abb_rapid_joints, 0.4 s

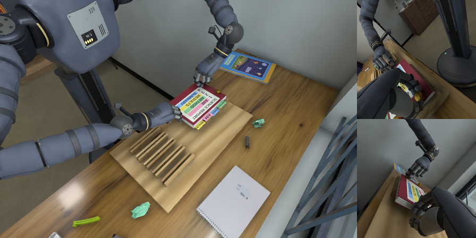R joints 65 52 -99 116 -145 5 -152, 444 -28 46, 20 46 -87, 34 80 50, 8, tips 15 35 124, 21 58 125, 4 58 125, -12 59 122, -28 61 109. L joints 91 48 -109 90 130 -68 -91, 473 192 70, -1 1 -100, 48 87 0, 18, tips 14 -31 125, 23 -65 125, 6 -62 126, -10 -40 66, -21 -39 60. Torso joints 706. Camera 714 -415 630, -33 53 -78, 87 50 -3
T_ROB_R: MoveAbsJ [64.5,52.2,-99.1,115.7,-144.8,5.0,-152.4], vmax, fine, tool0;
T_ROB_R: g_MoveTo 8.4;
T_ROB_R: Set_thumb [15.2,34.8,124.1];
T_ROB_R: Set_index [21.0,58.0,125.2];
T_ROB_R: Set_middle [3.9,58.4,125.2];
T_ROB_R: Set_ring [-12.5,59.2,121.9];
T_ROB_R: Set_little [-27.9,60.6,109.5];
T_ROB_L: MoveAbsJ [90.6,47.9,-108.6,90.0,129.6,-68.1,-90.7], vmax, fine, tool0;
T_ROB_L: g_MoveTo 17.5;
T_ROB_L: Set_thumb [13.8,-30.8,124.5];
T_ROB_L: Set_index [23.4,-64.9,125.0];
T_ROB_L: Set_middle [6.3,-61.7,125.5];
T_ROB_L: Set_ring [-9.8,-40.1,65.8];
T_ROB_L: Set_little [-21.1,-38.8,59.7];
Set_torso [705.8];

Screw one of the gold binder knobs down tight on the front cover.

T_ROB_R: MoveAbsJ [64.5,52.2,-99.0,115.7,-144.7,5.2,-152.6], vmax, fine, tool0;
T_ROB_R: g_MoveTo 8.1;
T_ROB_R: Set_thumb [15.3,35.3,123.7];
T_ROB_R: Set_index [21.0,58.2,125.3];
T_ROB_R: Set_middle [4.0,58.9,125.4];
T_ROB_R: Set_little [-27.8,60.6,109.5];
T_ROB_L: MoveAbsJ [90.5,48.8,-108.6,91.1,129.4,-66.4,-89.1], vmax, fine, tool0;
T_ROB_L: g_MoveTo 0.6;
T_ROB_L: Set_thumb [18.9,-61.9,111.1];
T_ROB_L: Set_index [21.5,-49.4,120.1];
T_ROB_L: Set_middle [5.2,-47.4,118.1];
T_ROB_L: Set_ring [-9.8,-40.5,61.6];
T_ROB_L: Set_little [-20.3,-39.1,55.8];
